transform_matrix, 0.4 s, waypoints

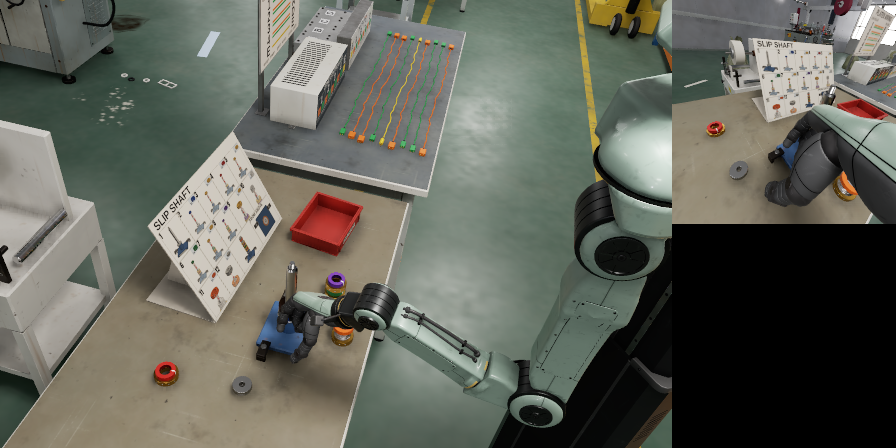R 425 -342 937, 44 -1 -90, -4 -100 -1, 42, tips 19 14 149, 20 98 150, 8 52 89, -13 48 80. Base. Camera 751 375 1967, -37 -65 -66, -90 43 8
matrix: 0.896 -0.039 0.443 0.425 -0.037 -0.999 -0.012 -0.342 0.443 -0.006 -0.897 0.937; gripper: 0.042; thumb: 0.019 0.014 0.149; index: 0.020 0.098 0.150; middle: 0.008 0.052 0.089; ring: -0.013 0.048 0.080
base: 0.000 0.000 0.000

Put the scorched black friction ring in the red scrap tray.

matrix: 0.856 0.065 0.512 0.321 0.058 -0.998 0.031 -0.392 0.513 0.003 -0.858 0.911; ring: -0.013 0.048 0.079
